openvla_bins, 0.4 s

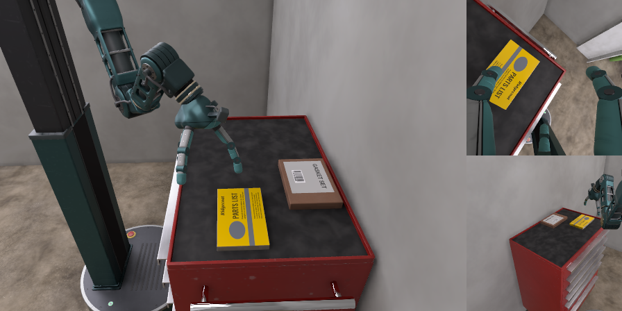R -73 31 701, 4 99 14, -99 6 -15, 148, tips 0 -84 153, 73 42 153, -73 42 153. Camera 592, 0 -82 -57

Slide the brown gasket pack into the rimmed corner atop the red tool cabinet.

136 126 129 132 125 119 228 128 138 128 120 123 128 136 123 128
